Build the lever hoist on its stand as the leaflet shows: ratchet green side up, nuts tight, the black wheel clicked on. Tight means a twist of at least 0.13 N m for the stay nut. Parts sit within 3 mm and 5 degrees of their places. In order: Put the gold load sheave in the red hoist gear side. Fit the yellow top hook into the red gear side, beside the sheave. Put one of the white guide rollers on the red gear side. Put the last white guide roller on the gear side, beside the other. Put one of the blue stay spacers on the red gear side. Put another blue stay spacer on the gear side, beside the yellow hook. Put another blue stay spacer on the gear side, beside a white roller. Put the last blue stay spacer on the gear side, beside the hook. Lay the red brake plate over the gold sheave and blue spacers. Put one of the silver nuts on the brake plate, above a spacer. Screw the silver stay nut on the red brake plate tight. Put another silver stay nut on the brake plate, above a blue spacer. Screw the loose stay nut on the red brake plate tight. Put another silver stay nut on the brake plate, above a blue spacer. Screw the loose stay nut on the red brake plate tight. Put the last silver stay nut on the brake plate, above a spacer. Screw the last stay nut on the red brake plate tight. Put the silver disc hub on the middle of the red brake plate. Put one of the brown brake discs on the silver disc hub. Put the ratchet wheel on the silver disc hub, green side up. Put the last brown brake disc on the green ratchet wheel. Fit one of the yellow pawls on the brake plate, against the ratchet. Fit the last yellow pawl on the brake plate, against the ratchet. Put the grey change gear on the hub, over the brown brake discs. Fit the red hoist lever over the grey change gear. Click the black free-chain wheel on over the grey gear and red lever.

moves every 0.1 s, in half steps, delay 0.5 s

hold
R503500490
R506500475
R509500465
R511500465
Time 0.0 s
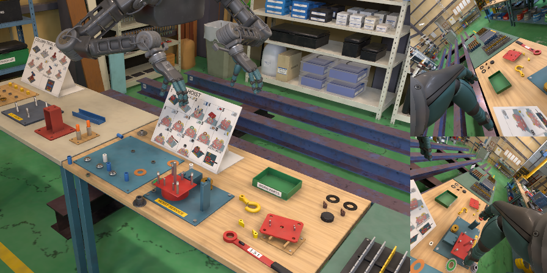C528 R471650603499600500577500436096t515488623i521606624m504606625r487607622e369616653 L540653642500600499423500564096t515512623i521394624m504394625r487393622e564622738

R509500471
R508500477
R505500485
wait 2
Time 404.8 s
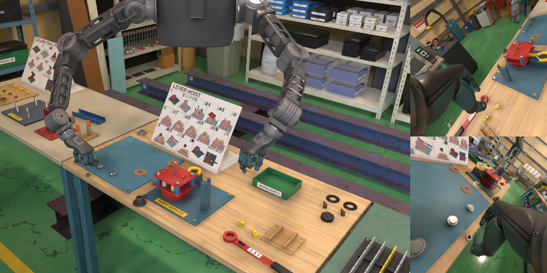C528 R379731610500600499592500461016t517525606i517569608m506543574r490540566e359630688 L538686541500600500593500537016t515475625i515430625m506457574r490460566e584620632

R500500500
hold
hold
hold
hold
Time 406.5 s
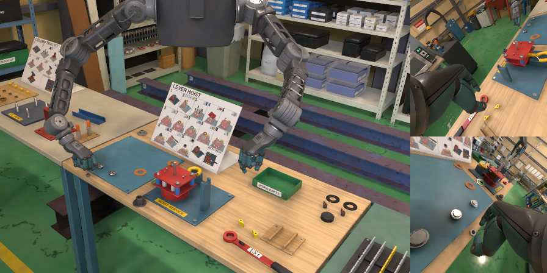C528 R378735611500600500593500462016t517525606i517569608m506543574r490540566e361633687 L538686541500600500593500537016t515475625i515430625m506457574r490460566e584620632

R502510500
R502512500
R502512500
R502512500
R500512500
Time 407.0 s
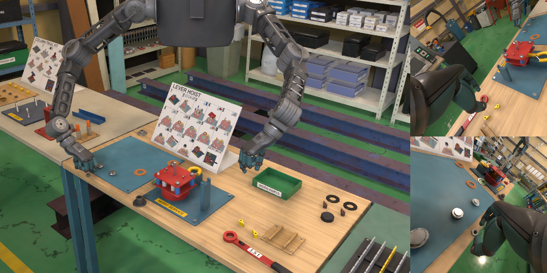C528 R379738611500600500593500463016t517525606i517569608m506543574r490540566e363635686 L538686541500600500593500537016t515475625i515430625m506457574r490460566e584620632

R498510500
R500508500
R500506500
R500508500
R500508500
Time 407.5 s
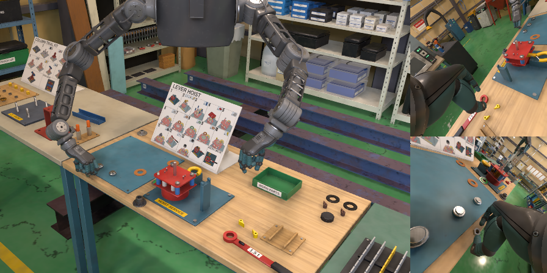C528 R380741611500600500593500464016t517525606i517569608m506543574r490540566e364638685 L538686541500600500593500537016t515475625i515430625m506457574r490460566e584620632

R500506500
R500506500
R500500500
hold
Ri500501500
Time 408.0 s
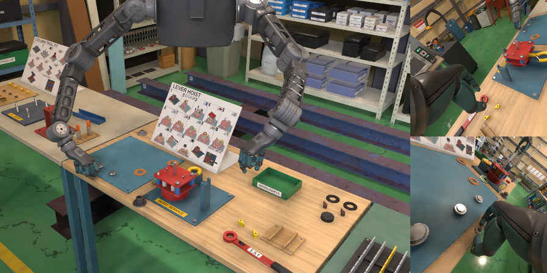C528 R379743611500600500593500464016t517525606i517569608m506543574r490540566e366639685 L538686541500600500593500537016t515475625i515430625m506457574r490460566e584620632

hold
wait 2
Rt500502500i500498500
Rt500505500i500495500
hold
Ri501495500
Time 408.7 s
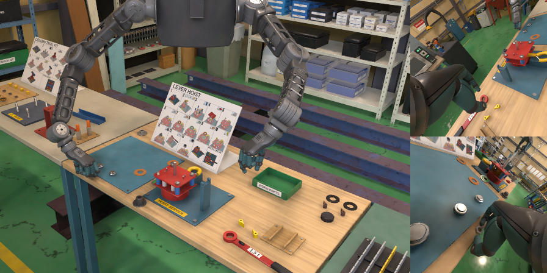C528 R380743611500600500593500464016t517525606i517569607m506543574r490540566e366640684 L538686541500600500593500537016t515475625i515430625m506457574r490460566e584620632

Ri501495500
Rt501501500i501495500
Rt500502500i500495500
Rt500501500i499500500
Rt500501499i500499499r500500499
Rt501504498i501496498m500500497r500500497
Ri501495497
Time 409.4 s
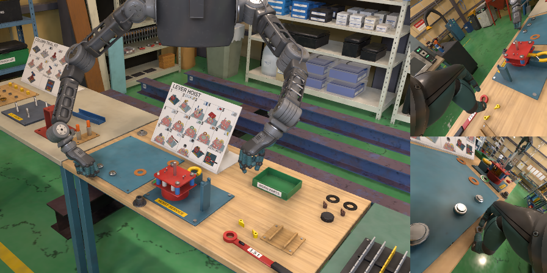C528 R380743611500600500593500464008t517530606i518562608m506543574r490540566e366640684 L538686541500600500593500537016t515475625i515430625m506457574r490460566e584620632

Rt500505498i501494498m500500497r500500497
Rm500500497r500500497
Rm500500497r500500497
Rm500500497r500500497
hold
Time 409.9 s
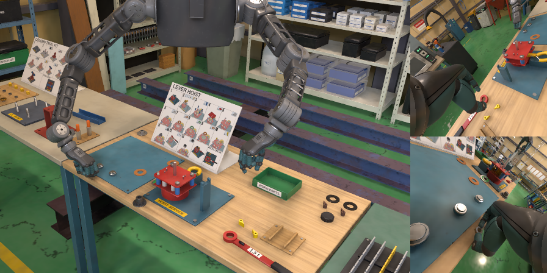C528 R380743611500600500593500464005t517531606i518560608m506543573r490540565e366640684 L538686541500600500593500537016t515475625i515430625m506457574r490460566e584620632

Rm500500497r500501497
hold
R500496500m500500497
R502478500m500501498r500501499
R510458495500498500500
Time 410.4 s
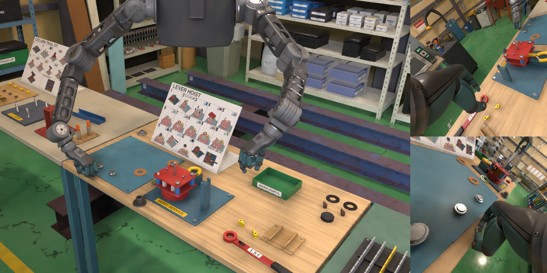C528 R380743611500600500593500464005t518532606i518560608m506543568r490540559e366640684 L538686541500600500593500537016t515475625i515430625m506457574r490460566e584620632

R529442487502496500500
R554438477500494500500i501493497m500501499r500501499
R577442469500492500500
R589446465500492498500
R595450461500490498500
